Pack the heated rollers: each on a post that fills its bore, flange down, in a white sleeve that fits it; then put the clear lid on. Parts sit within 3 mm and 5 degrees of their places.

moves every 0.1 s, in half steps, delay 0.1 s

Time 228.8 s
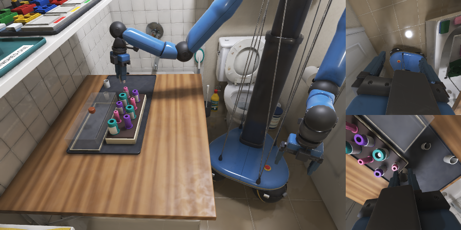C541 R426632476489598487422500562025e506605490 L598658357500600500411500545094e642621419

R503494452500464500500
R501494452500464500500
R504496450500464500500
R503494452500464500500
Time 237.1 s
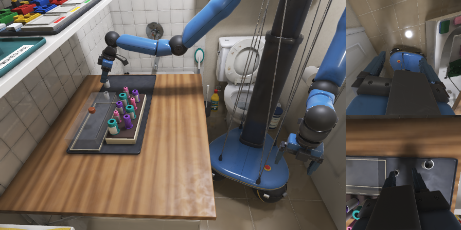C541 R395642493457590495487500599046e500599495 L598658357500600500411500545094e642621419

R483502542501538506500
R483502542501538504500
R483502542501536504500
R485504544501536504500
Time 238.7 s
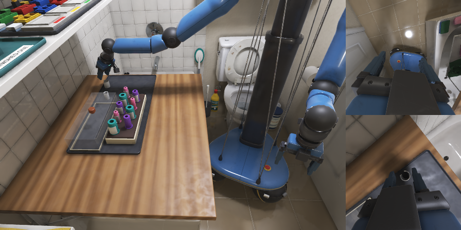C541 R387650515457587525551500586046e492590497 L598658357500600500411500545094e642621419

R502544502
R500542500500500500484
R500532500
R500516500
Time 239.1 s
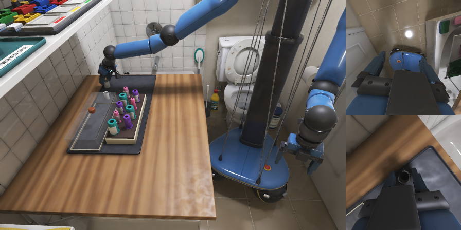C541 R387660515457587525551500586046e490587497 L598658357500600500411500545094e642621419

hold
hold
hold
hold
R500468500
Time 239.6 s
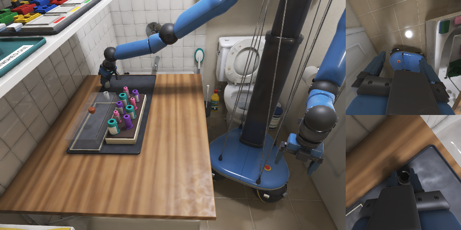C541 R387661515457587525551500586033e489586497 L598658357500600500411500545094e643621419

R501434496500498500500
R506412487500490500500
R512406476500482500500
R516420464500472500500
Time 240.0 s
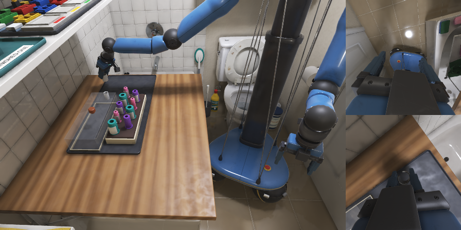C541 R388646513456587523546500589033e493592497 L598658357500600500411500545094e642621419

R519442456500466500500
R519462454500464500500
R519478454500464500500
R521488455500464500500
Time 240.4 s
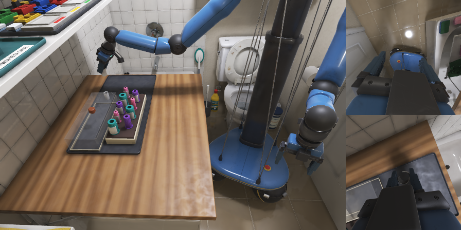C541 R392634504451586511522500597033e499598496 L598658357500600500411500545094e642621419

R521492455500464500500
R521496453500464500500
R521498453500464500500
R521498453500464500500
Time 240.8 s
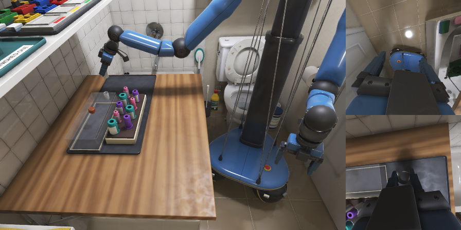C541 R397633494450586498495500600033e503603495 L598658357500600500411500545094e642621419

R521498453498464500500
R523498453498464500500
R523496455500464500500
R523498455500464498500
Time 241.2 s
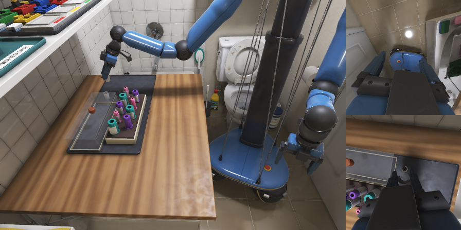C541 R402632483452586484468500595033e506605494 L598658357500600500411500545094e642621419

R523498455500464500500
R525498455500464500500
R525498455500464500500
R523496455500464500500
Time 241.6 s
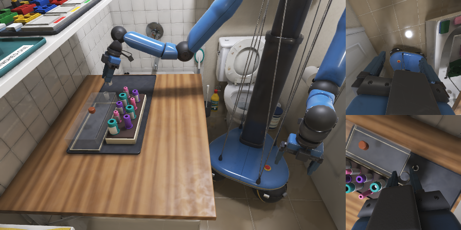C541 R407632473459587472443500582033e507606492 L598658357500600500411500545094e642621419

R525496455498464500500
R525496455498464500500
R525498455500464498500
R525498455500464498500
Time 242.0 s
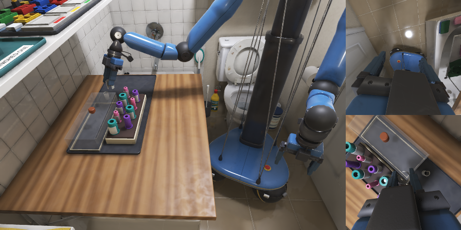C541 R412632463468586461423500563033e507606491 L598658357500600500411500545094e642621419

R527498456500464500500
R527498458500464500500
R525496457500464500500
R525496457500464500500
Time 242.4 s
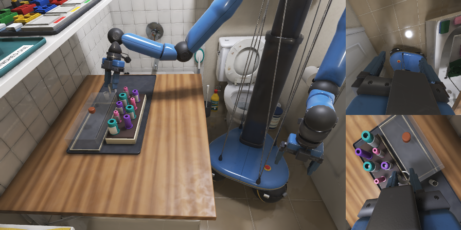C541 R418631453480587454408500539033e506605488 L598658357500600500411500545094e642621419

R527498458500464500500
R527498458500464500500
R527496458500464500500
R527496458498464500500
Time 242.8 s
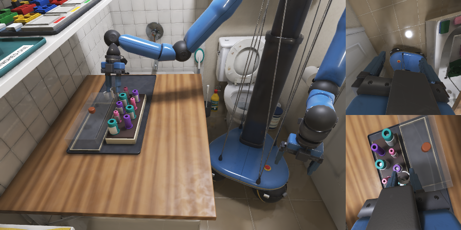C541 R423631444493587451401500513033e504602485 L598658357500600500411500545094e642621419

R526498460500464498500
R526496460500464500500
R526496460500464500500
R526498462500464500500
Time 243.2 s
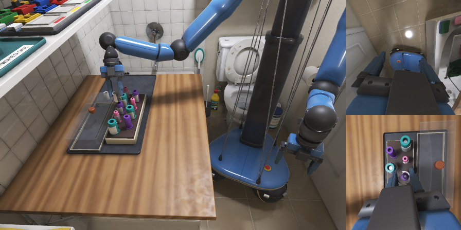C541 R429630434508587451401500484033e501599481 L598658357500600500411500545094e642621419

R526496460500464500500
R526498460500464500500
R524496461500464500500
R526498462500464500500
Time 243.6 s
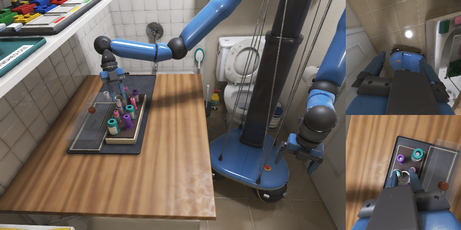C541 R435630425521587455409500458033e498595475 L598658357500600500411500545094e642621419

R526498462500464500500
R526498462500466500500
R524500463500466500500
R519504470500472500500
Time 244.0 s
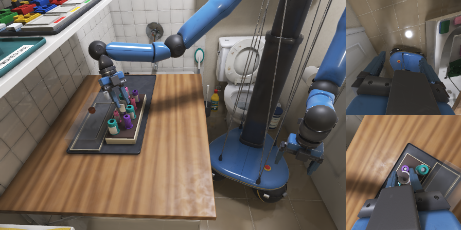C541 R441630416532587462424500435033e496589468 L598658357500600500411500545094e642621419

R514506478500480500500
R508508489500490500500
R503506496
hold
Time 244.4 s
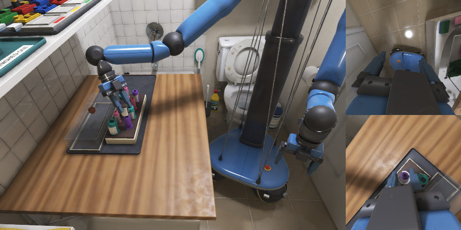C541 R443631412537587467433500426033e494584464 L598658357500600500411500545094e642621419

hold
hold
R500510502500496500500
R500522502500494500500
R500528500
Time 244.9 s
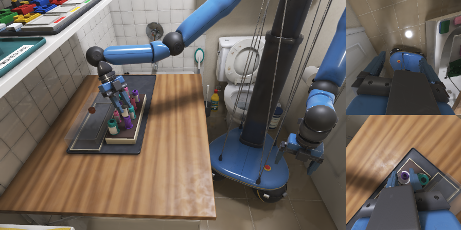C541 R443633413538587467434500425033e494584464 L598658357500600500411500545094e642621419

R500534500
R500546500
R500558502
R500552502
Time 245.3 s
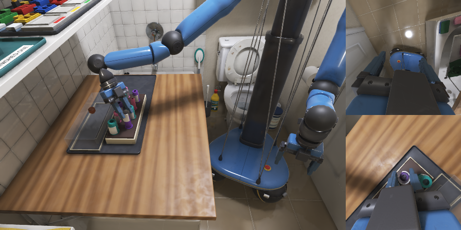C541 R443641412538587468435500424033e494583463 L598658357500600500411500545094e642621419

R500538500500500500510
R500522500
R498508500
hold
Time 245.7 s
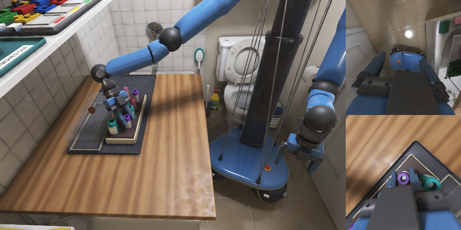C541 R443650413539586468435500424033e491579462 L598658357500600500411500545094e642621419

hold
hold
hold
hold
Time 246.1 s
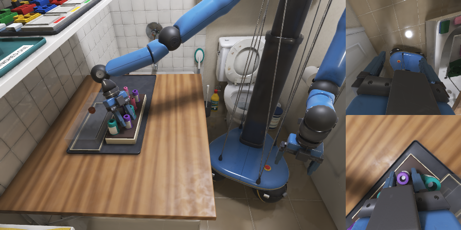C541 R443650413538587468435500424043e491578462 L598658357500600500411500545094e643621419

hold
R497466504500504500500
R493436509500508500500
R487436520500520500500
R481450530500532500495
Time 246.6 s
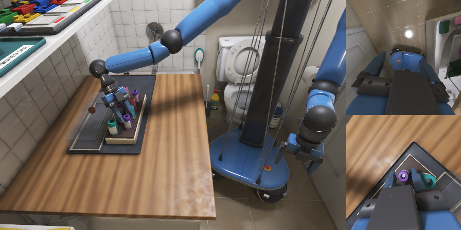C541 R442643413537587467433500426043e493583464 L598658357500600500411500545094e642621419

R476470535500536500500
R472482534500538500500
R472492534500538500500
R472498534498536500500
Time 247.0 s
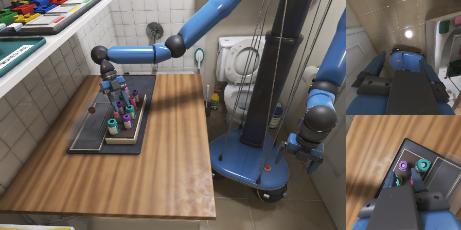C541 R437636420527587458416500446043e497591471 L598658357500600500411500545094e642621419

R472500534498536500500
R474502536500538500500
R474502536500538500500
R474504536500536500500
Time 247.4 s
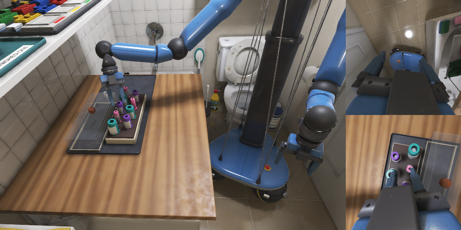C541 R431635428514587452404500472038e499596477 L598658357500600500411500545094e642621419

R472502534500536500500
R472504536500536500500
R472504536500536500500
R472504538500538500500
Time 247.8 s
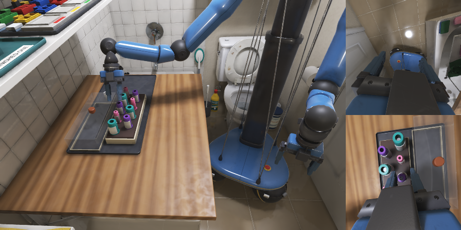C541 R425636436500586450400500500038e502600481 L598658357500600500411500545094e642621419

R472502538500538500500
R474504536500536500500
R472504538502536500500
R472502538502536500500
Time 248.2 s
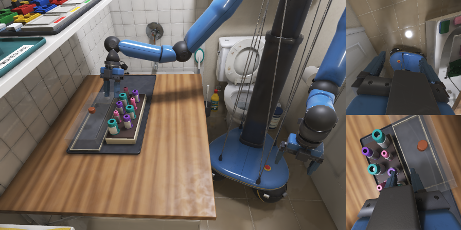C541 R419637445486586452404500528038e504603485 L598658357500600500411500545094e642621419

R474502538500536500500
R474504538500538500500
R474504538500538500500
R474502538500536502500
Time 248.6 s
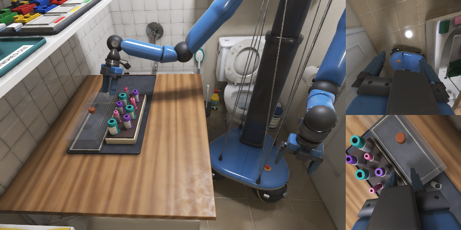C541 R413638453473587458416500554038e506605487 L598658357500600500411500545094e642621419

R474502540500536502500
R474504540500538500500
R476504541500538500500
R476502541500536500500
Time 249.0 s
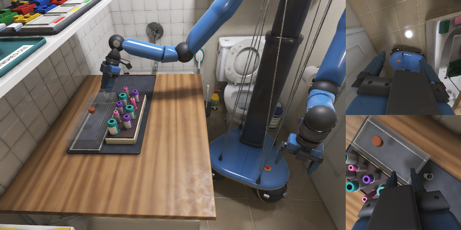C541 R407639462462586467435500576038e507605489 L598658357500600500411500545094e642621419

R476502541502536500500
R476504541502536500500
R476506541500536500500
R476508541500536500500
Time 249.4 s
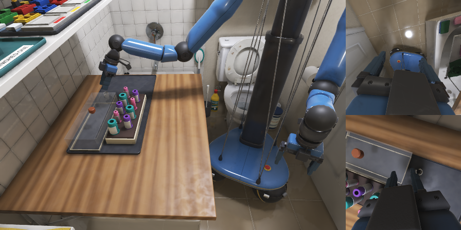C541 R401640471455587479458500591038e506605490 L598658357500600500411500545094e642621419

R476514541500538500500
R478522539500536500500
R483534532500528500500
R489538521500518500500
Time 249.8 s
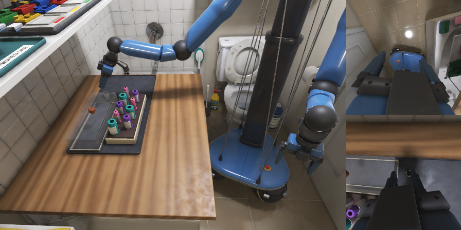C541 R396643480451587492485500599038e504603490 L598658357500600500411500545094e642621419

R495528509
R500514502502502502500
hold
R502500498500500500500
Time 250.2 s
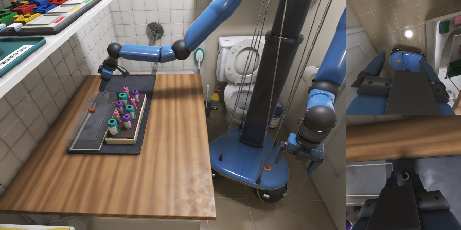C541 R394649483450587497493500600038e504603490 L598658357500600500411500545094e642621419

hold
hold
R500518502
R502536502
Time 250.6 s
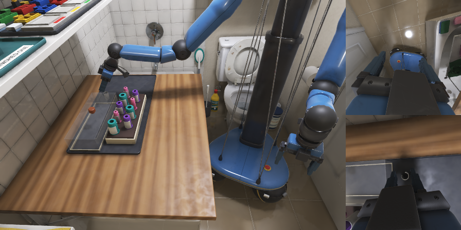C541 R395650483450586497493500600038e504603490 L598658357500600500411500545094e643621419

R502544502
R502544500500500500484
R502532500
R500516500
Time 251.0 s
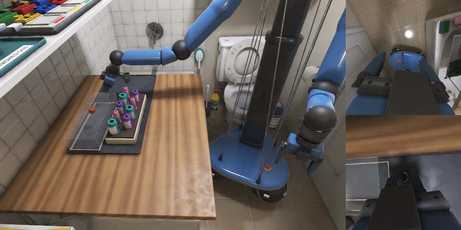C541 R395660483450587497493500600038e504603490 L598658357500600500411500545094e642621419

R500506500
hold
hold
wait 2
R500498500
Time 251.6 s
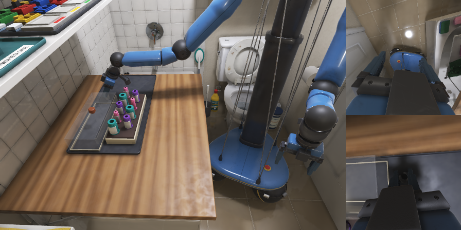C541 R395661483450587497493500600025e504603490 L598658357500600500411500545094e642621419

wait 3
R500468500
R502434498500498500500
R509414491500492500500
R519408485500484500500
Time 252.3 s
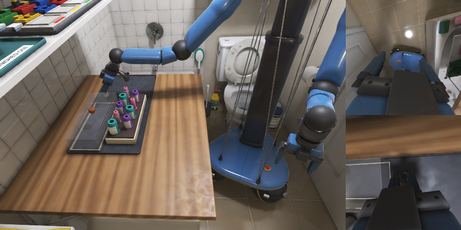C541 R395654483450586496493500600025e504603490 L598658357500600500411500545094e642621419

R530418476500476500500
R537436467500468498500
R542458464500464498500
R542476464500464500500
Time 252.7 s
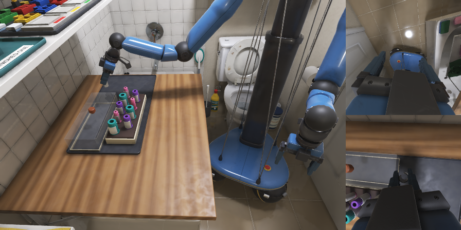C541 R401636478451586488476500597025e507606490 L598658357500600500411500545094e642621419

R542486464500464500500
R542492464500464500500
R542496464498464500500
R544496464498466498500
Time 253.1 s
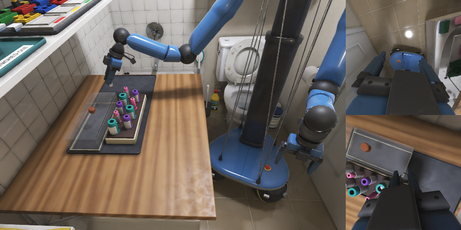C541 R410632470456586475450499587025e511609490 L598658357500600500411500545094e642621419

R544496464500466498500
R544496466500464500500
R544496466500464500500
R544496464500464500500
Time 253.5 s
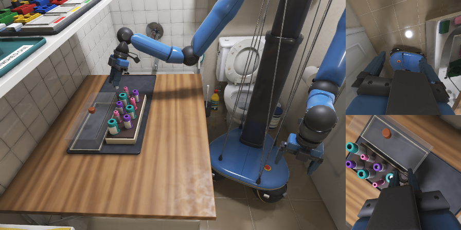C541 R420632462465587464429500570025e514611489 L598658357500600500411500545094e642621419

R544494464500464500500
R544494466500466500500
R543496468500466498500
R546498467500464498500
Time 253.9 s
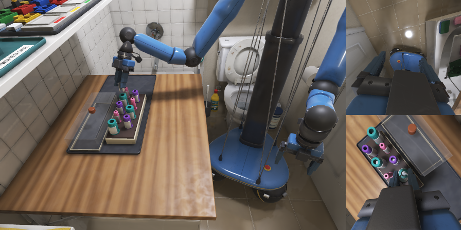C541 R429631454475587457413499549025e516612488 L598658357500600500411500545094e642621419

R544498466498464500500
R541500470498466500500
R534502477500474500500
R525504482500482500500
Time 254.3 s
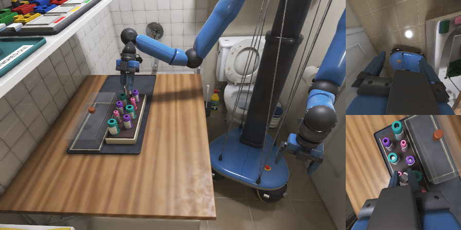C541 R439630447488586451403500523025e518613487 L598658357500600500411500545094e642621419

R514506490500490500500
R504508499
hold
hold
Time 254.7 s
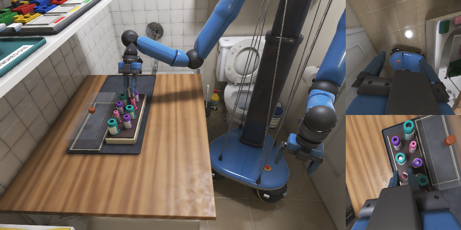C541 R442632444492587450401500515025e519614486 L598658357500600500411500545094e642621419

R500500500
hold
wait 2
R500510500
R500520498
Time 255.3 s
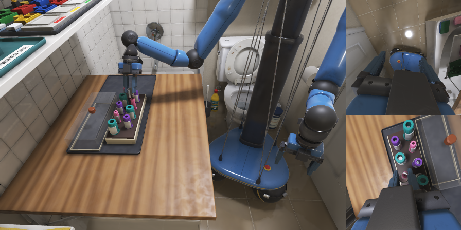C541 R442632444492587451401500515025e519614486 L598658357500600500411500545094e642621419

R500528498
R500534500
R500546500
R500558500
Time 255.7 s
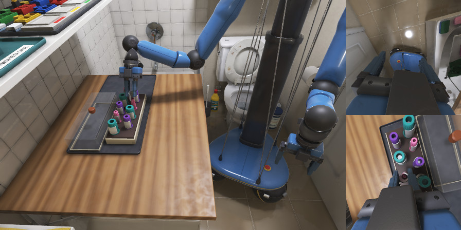C541 R442638444492587451401500515025e521615486 L598658357500600500411500545094e642621419

R500552500500500500500
R500538500500500500510
R500520502
R502508502
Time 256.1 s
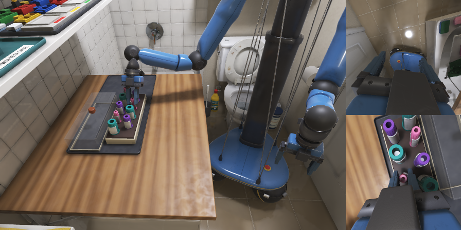C541 R442649444493587450401500515025e523616487 L598658357500600500411500545094e642621419

R502502500
hold
hold
hold
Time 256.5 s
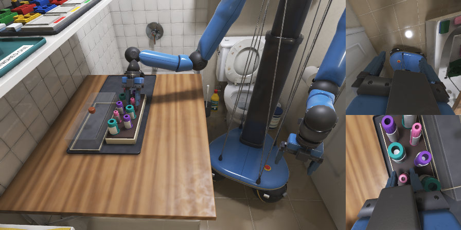C541 R442650444492587451401500515035e524616487 L598658357500600500411500545094e642621419

hold
R498498500500510500500
R498498500500524500500
R498498500500532500500
R496496501500536500500
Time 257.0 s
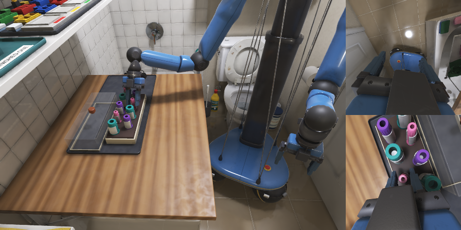C541 R442650444487587452404500527035e526617487 L598658357500600500411500545094e642621419

R496498501500538500500
R496498501500538500500
R498498502500536500500
R498496502500536500500
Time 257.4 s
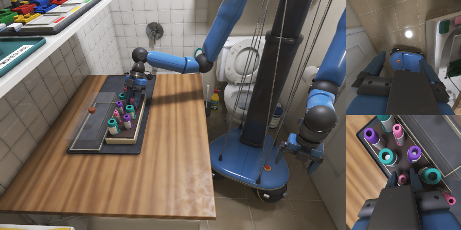C541 R441650444474587458415500553035e531620487 L598658357500600500411500545094e642621419

R498498502500538500500
R498498502500538500500
R498498502500538500500
R498498502500538500500
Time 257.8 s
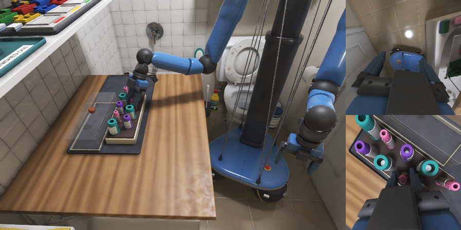C541 R441649444463587467434500575035e535621486 L598658357500600500411500545094e642621419

R497498504500536500500
R497496504500536500500
R499496504500538500500
R500498502500538500500
